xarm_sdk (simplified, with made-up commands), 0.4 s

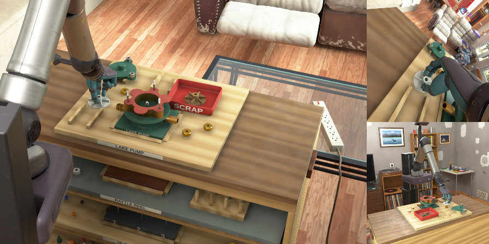R 589 -71 43, 4 0 -100, 98 -17 3, 25, tips 15 27 124, 24 67 125, 6 67 125, -10 40 66, -22 39 59. Camera -941 -430 1107, 80 5 -60, 9 -100 3
arm.set_servo_cartesian([589.1, -71.5, 43.1, 178.0, -0.2, 80.2])
arm.set_gripper_position(223)
arm.move_thumb(15.0, 26.7, 124.4)
arm.move_index(24.2, 66.7, 125.1)
arm.move_middle(6.1, 67.0, 124.8)
arm.move_ring(-9.9, 40.4, 66.4)
arm.move_little(-21.6, 39.2, 59.3)

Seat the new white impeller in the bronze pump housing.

arm.set_servo_cartesian([588.7, -71.1, 41.1, 178.2, -0.2, 80.2])
arm.set_gripper_position(137)
arm.move_thumb(15.0, 28.6, 123.7)
arm.move_index(24.2, 60.6, 125.2)
arm.move_middle(6.1, 59.2, 125.2)
arm.move_ring(-9.9, 40.4, 66.5)
arm.move_little(-21.4, 39.2, 59.2)
